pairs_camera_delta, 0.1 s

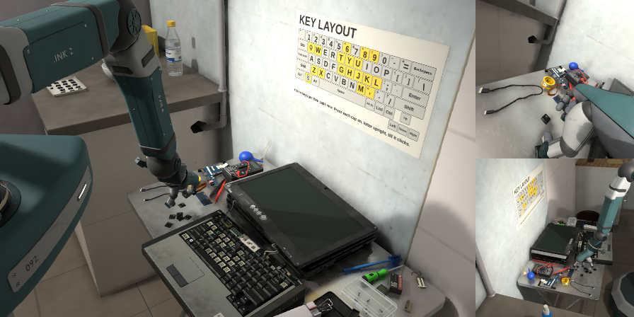R -162 120 1104, -24 77 59, 62 -35 70, 30, tips 16 15 112, 16 77 111, 6 43 74. Base. Camera 695, 0 -86 -51

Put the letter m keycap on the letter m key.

position x=+11 y=-2 z=+7 rotation rx=+6.9 ry=+3.1 rz=+2.4 grip=-10 thumb thumb_x=+1 thumb_y=+8 thumb_z=-5 index index_x=+1 index_y=-8 index_z=-3 middle middle_x=+0 middle_y=+0 middle_z=+0 | base forward=+0 left=+0 turn_left=+0.0
